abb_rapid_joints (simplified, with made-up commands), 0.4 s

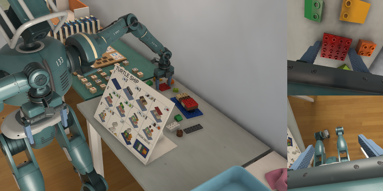R joints 116 41 -87 121 -62 97 -98, 330 -124 1112, 0 0 -100, 0 -100 0, 110. L joints 63 108 -126 65 -42 43 99, 43 734 773, 1 0 -100, 22 98 0, 71. Torso joints 389. Base. Camera 1105 -446 1795, -59 57 -57, 69 73 1
T_ROB_R: MoveAbsJ [116.2,40.5,-86.7,120.5,-62.3,96.9,-97.7], v10, fine, tool0;
T_ROB_R: g_MoveTo 110.0;
T_ROB_L: MoveAbsJ [62.5,108.0,-126.0,64.7,-41.9,42.7,99.1], v10, fine, tool0;
T_ROB_L: g_MoveTo 71.0;
Set_torso [388.6];
Set_base [0.0,0.0,0.0];

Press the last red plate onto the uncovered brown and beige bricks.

T_ROB_L: g_MoveTo 50.0;
